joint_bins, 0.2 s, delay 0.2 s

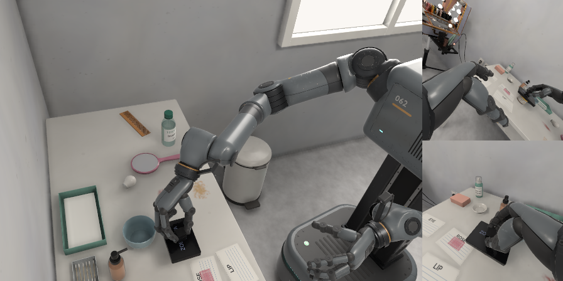R joints 49 38 -38 78 58 -53 45, 742 -118 82, -1 50 -87, 100 0 0, 18, tips 16 28 123, 25 62 125, 6 62 124, -14 43 57. L joints -22 15 -37 132 -40 -39 118, 480 75 108, 65 -69 -32, -73 -69 0, 96, tips 17 13 122, 29 -106 124, 6 -107 125, -18 -107 121. Torso joints 460. Camera 971 306 838, -42 -61 -68, -86 50 8

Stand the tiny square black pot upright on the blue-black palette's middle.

128 128 128 128 128 128 128 48 128 121 130 128 133 129 128 132 129 128 128 128 128 128 128 128 128 128 128 255 128 128 128 128 128 128 128 128 128 128 128 128 128
